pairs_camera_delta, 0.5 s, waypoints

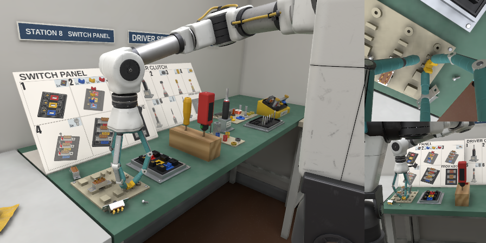R -145 156 646, -4 95 30, 75 22 -62, 23, tips 0 -17 199, 16 9 199, -16 9 199. Camera 377, 4 -95 -30

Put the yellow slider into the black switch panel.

position x=-5 y=+1 z=+6 rotation rx=+0.0 ry=+0.0 rz=+0.1 grip=-15 thumb thumb_x=+0 thumb_y=+0 thumb_z=+0 index index_x=-4 index_y=+0 index_z=+0 middle middle_x=+4 middle_y=+0 middle_z=+0
